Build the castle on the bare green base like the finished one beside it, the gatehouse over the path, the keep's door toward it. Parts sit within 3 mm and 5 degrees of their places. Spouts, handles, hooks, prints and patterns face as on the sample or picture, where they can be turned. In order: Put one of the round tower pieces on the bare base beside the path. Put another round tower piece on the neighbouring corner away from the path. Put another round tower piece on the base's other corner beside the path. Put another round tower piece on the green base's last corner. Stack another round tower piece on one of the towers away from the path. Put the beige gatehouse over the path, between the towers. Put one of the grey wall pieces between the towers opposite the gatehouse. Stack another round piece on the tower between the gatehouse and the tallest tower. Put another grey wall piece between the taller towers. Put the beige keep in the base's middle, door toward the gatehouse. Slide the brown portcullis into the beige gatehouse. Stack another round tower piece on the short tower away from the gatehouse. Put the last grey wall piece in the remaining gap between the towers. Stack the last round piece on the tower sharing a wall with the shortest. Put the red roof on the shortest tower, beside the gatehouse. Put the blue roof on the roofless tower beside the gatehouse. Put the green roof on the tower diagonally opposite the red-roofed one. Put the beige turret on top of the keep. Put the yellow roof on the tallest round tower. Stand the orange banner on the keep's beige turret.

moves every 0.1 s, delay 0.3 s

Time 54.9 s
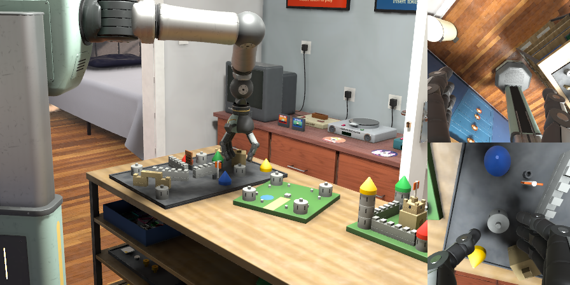C515 R524633699500600500411500546052t500464645i523534647m500534647r477534646e523524635 L330546735500600500599500489126t500576645i523426647m500426647r477426647e279462681

R499504499
R499510499
R499515499
R500518499t500502500i500498500m500498500r500499500
R499515499t500505500i500495500m500494500r500495500
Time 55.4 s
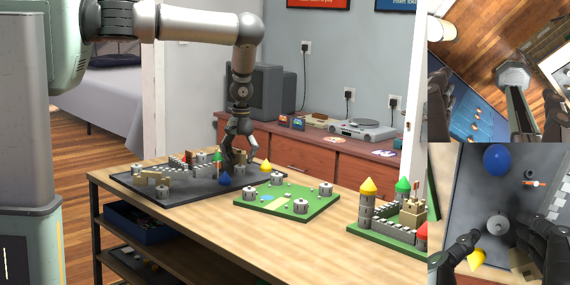C515 R524635699500600500411500546052t500464645i523534647m500534647r477534646e523524635 L330546735500600500599500489126t500576645i523426647m500426647r477426647e279462681

R499508499t500508500i500491500m500491500r500492500
R499502499t500511500i500489500m500489500r500489500
Rt500512500i500488500m500488500r500488500
Rt500512500i500488500m500488500r500488500
Rt500499500i500489500m500500499r500489500
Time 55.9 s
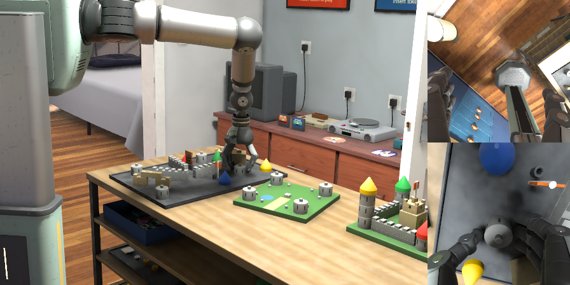C515 R525642699500600500411500546042t500469645i523528647m500528647r477529646e522527638 L330546735500600500599500489126t500576645i523426647m500426647r477426647e279462681

Rt500506498i500500499m500494497r500500499
Rt500515494i500498498m500488496r500498498
Rt500525490i500495496m500483495r500495497
Rt500526490i500492497m500482495r500493497
R499498499i500492497m500478493r500492497
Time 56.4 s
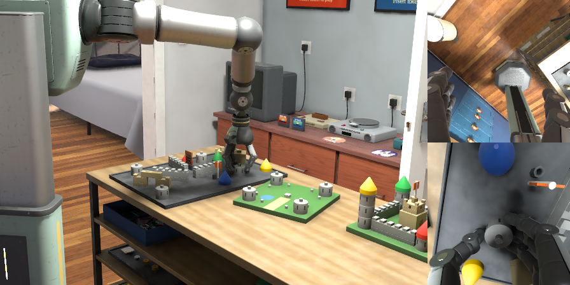C515 R524642699500600500411500546036t500473645i523516646m500526647r477517646e522527638 L330546735500600500599500489126t500576645i523426647m500426647r477426647e279462681

R499494499m500476493
R500488499m500475492
R503480496i500494498
R507476492
R517476484
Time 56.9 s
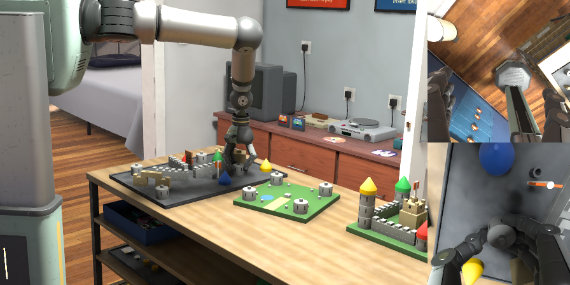C515 R525641699500600500411500546033t500477644i523514644m500528648r477516645e522527638 L330546735500600500599500489126t500576645i523426647m500426647r477426647e279462681

R528479477
R536483470500500501500
R539488467
R541491466500500501500
R541492465
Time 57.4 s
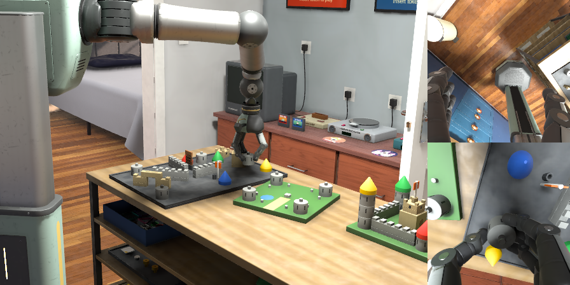C515 R534630692499600500411499546033t500477644i523514644m500528648r477516645e525523628 L330546735500600500599500489126t500576645i523426647m500426647r477426647e279462681

R540493466
R541494466501500500500
R540494467501500501500
R541493465
R541493466
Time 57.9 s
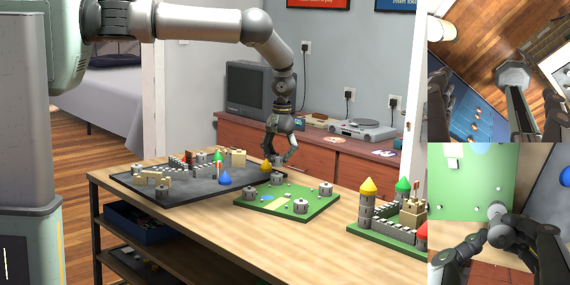C515 R556626673497600501411497546033t500477644i523514644m500528648r477516645e526521615 L330545735500600500599500489126t500576645i523426647m500426647r477426647e279462681

R540494467500500500500
R536497470
R531501473500500500500
R523507480
R516510486500500500500e497509522
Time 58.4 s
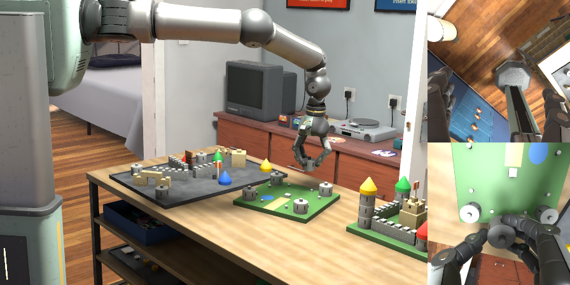C515 R579623655496600502412495546033t500477644i523514644m500528648r477516645e526521613 L330545735500600500599500489126t500576645i523426647m500426647r477426647e279462681

R508510492e497507516
R502506498e498505508
R498504498e499503503
Re499502502
hold
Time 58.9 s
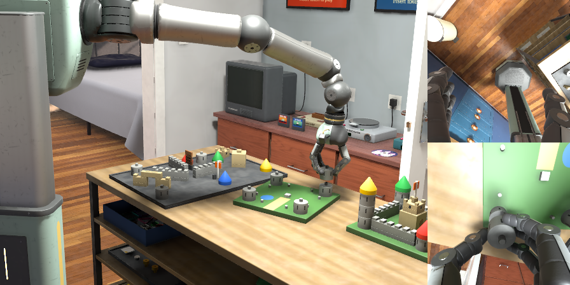C515 R588628647495600502412494546033t500477644i523514644m500528648r477516645e526525622 L330546735500600500599500489126t500576645i523426647m500426647r477426647e279462681

hold
R499500499501500500500
R499502500501500501500
R499504499501501501500
R498505499
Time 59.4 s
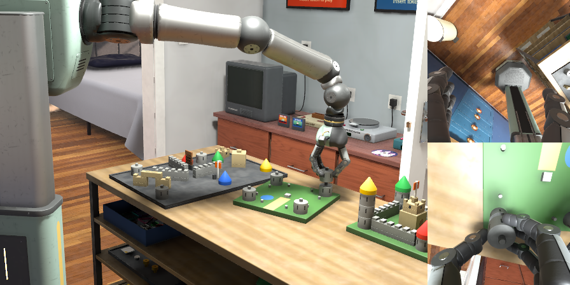C515 R588629647495600502412495546033t500477644i523514644m500528648r477516645e525526622 L330545735500600500599500489126t500576645i523426647m500426647r477426647e279462681

R498505499
R498506499
R499506499
R499506499t500521492i500495499m500474492r500492497
hold
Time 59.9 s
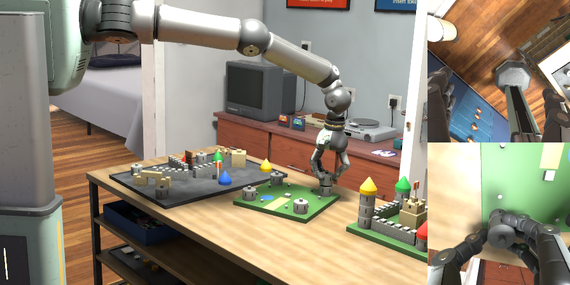C515 R588631647494600503412493547033t500477644i523514644m500528648r477516645e525528624 L330546735500600500599500489126t500576645i523426647m500426647r477426647e279462681

hold
hold
R498501499t500516495i500496499m500481495r500494498
R498500499t500506499i500499500m500493499r500498500
R499499499t500499500i500501500m500501500r500501500
hold
